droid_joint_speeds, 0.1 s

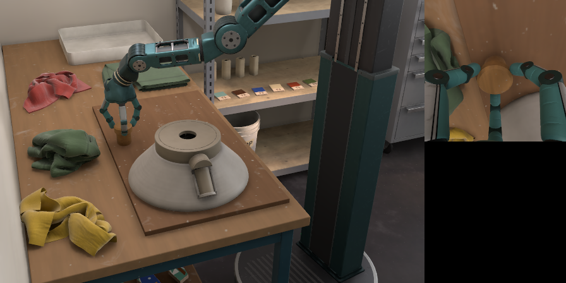R joints 28 37 46 -17 -46 -153, 560 -285 876, 0 0 -100, -67 74 0, 53, tips 0 -35 152, 30 17 152, -31 18 152. Torso joints 788. Base. Camera 1088 1117 1673, -45 -74 -50, -86 52 0

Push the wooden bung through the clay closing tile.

[0.00, -0.04, 0.19, 0.04, -0.14, -0.06, 0.76, 0.000, 0.039, -0.010, -0.046, -0.023, -0.011, 0.035, -0.023, -0.011, 0.000, 0.000, 0.000, 0.00]
